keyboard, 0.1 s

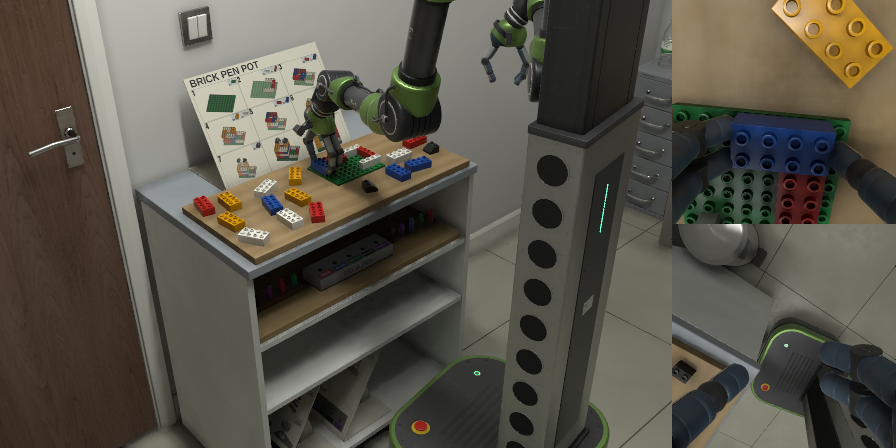R 420 725 1935, 0 100 0, 98 0 -20, 46, tips 0 -32 145, 12 31 147, -12 31 147. L -64 881 1779, 1 100 -2, -63 3 77, 57, tips 0 35 144, 12 -38 147, -12 -38 147. Base. Camera 930, -2 51 86, 100 3 0

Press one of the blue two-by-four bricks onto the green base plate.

R> d1 L> f3 s1 x15
